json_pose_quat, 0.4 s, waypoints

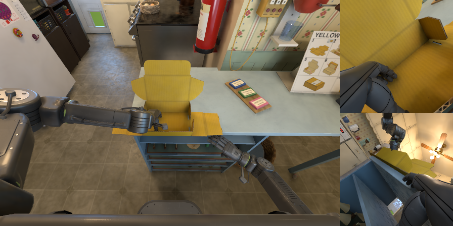R 405 -215 717, 53 57 -63, 26 60 76, 81, tips 13 -31 89, 17 110 90, 3 111 91, -11 111 88, -26 106 69. L 481 55 815, 2 -13 -99, -100 9 -3, 76, tips 13 5 104, 18 -83 105, 4 -84 105, -11 -84 102, -23 -82 89. Base. Head 0 52. Camera 142 0 1343, 61 0 -80, 0 -100 0
{"right": {"position": [0.405, -0.215, 0.717], "rotation": [0.200, 0.236, 0.871, 0.383], "gripper": 0.081, "thumb": [0.013, -0.031, 0.089], "index": [0.017, 0.110, 0.090], "middle": [0.003, 0.111, 0.091], "ring": [-0.011, 0.111, 0.088], "little": [-0.026, 0.106, 0.069]}, "left": {"position": [0.481, 0.055, 0.815], "rotation": [0.039, 0.673, -0.737, 0.056], "gripper": 0.076, "thumb": [0.013, 0.005, 0.104], "index": [0.018, -0.083, 0.105], "middle": [0.004, -0.084, 0.105], "ring": [-0.011, -0.084, 0.102], "little": [-0.023, -0.082, 0.089]}, "base": [0.000, 0.000, 0.000], "head": [0.002, 0.909]}

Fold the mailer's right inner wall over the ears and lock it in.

{"right": {"position": [0.415, -0.216, 0.753], "rotation": [0.198, 0.224, 0.874, 0.384], "index": [0.017, 0.111, 0.090], "ring": [-0.010, 0.111, 0.087]}, "left": {"position": [0.480, 0.055, 0.804], "rotation": [0.052, 0.671, -0.738, 0.047], "gripper": 0.074, "thumb": [0.013, 0.001, 0.104], "middle": [0.004, -0.088, 0.107], "little": [-0.023, -0.083, 0.088]}}
